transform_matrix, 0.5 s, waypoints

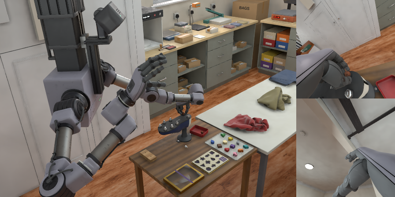R 429 -272 830, 91 40 9, 0 -23 97, 96, tips 15 -12 123, 26 105 124, 5 106 125, -16 106 122, -40 102 103. L 489 538 191, -1 0 -100, 89 -46 0, 15, tips 14 -30 124, 22 -60 126, 5 -59 125, -12 -43 56, -28 -40 51. Base. Camera 514 -1243 1232, -13 88 -46, 99 11 -7
right matrix: -0.407 0.000 0.914 0.429 0.889 -0.229 0.396 -0.272 0.209 0.973 0.093 0.830; gripper: 0.096; thumb: 0.015 -0.012 0.123; index: 0.026 0.105 0.124; middle: 0.005 0.106 0.125; ring: -0.016 0.106 0.122; little: -0.040 0.102 0.103
left matrix: 0.460 0.888 -0.006 0.489 0.888 -0.460 -0.001 0.538 -0.003 -0.005 -1.000 0.191; gripper: 0.015; thumb: 0.014 -0.030 0.124; index: 0.022 -0.060 0.126; middle: 0.005 -0.059 0.125; ring: -0.012 -0.043 0.056; little: -0.028 -0.040 0.051
base: 0.000 0.000 0.000

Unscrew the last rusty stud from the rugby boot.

right matrix: -0.406 0.000 0.914 0.429 0.889 -0.231 0.395 -0.272 0.211 0.973 0.094 0.830
left matrix: 0.982 0.188 0.000 0.489 0.188 -0.982 -0.006 0.537 -0.001 0.006 -1.000 0.190; gripper: 0.025; thumb: 0.015 -0.027 0.124; index: 0.022 -0.067 0.125; middle: 0.005 -0.067 0.125; ring: -0.012 -0.041 0.065; little: -0.027 -0.038 0.058
